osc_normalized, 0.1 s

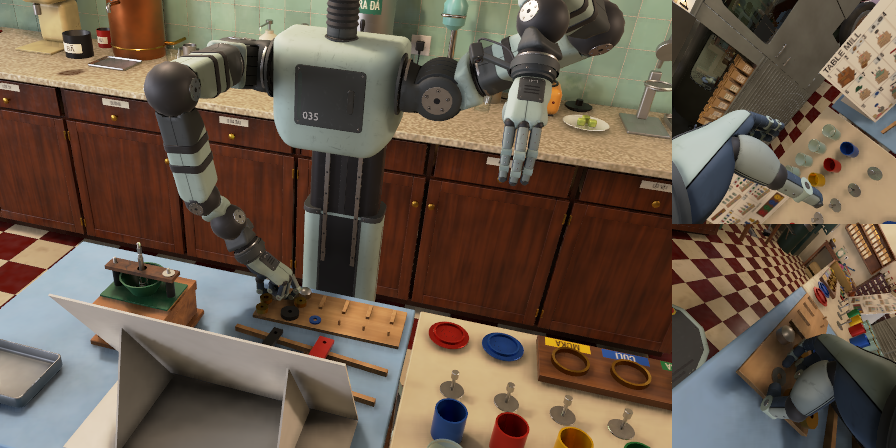R 303 -45 6, -1 0 -100, 1 100 0, 15, tips 15 20 90, 15 58 91, 6 38 53, -8 35 48. L 438 344 445, 0 0 -100, -100 0 0, 81, tips 13 10 103, 18 -89 104, 3 -89 105, -11 -90 102. Base. Camera 1241 282 776, -84 -19 -51, -25 97 6

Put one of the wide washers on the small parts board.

[0.002, -0.001, 0.066, 0.000, 0.000, 0.000, 0.61, 0.000, 0.000, 0.000, 0.000, 0.000, 0.000, 0.000, 0.000, 0.000, 0.000, 0.000, 0.000, 0.002, 0.000, -0.001, 0.000, 0.000, 0.000, -1.00, 0.000, 0.000, 0.000, 0.000, 0.000, 0.000, 0.000, 0.000, 0.000, 0.000, 0.000, 0.000, 0.000, 0.000, 0.000]
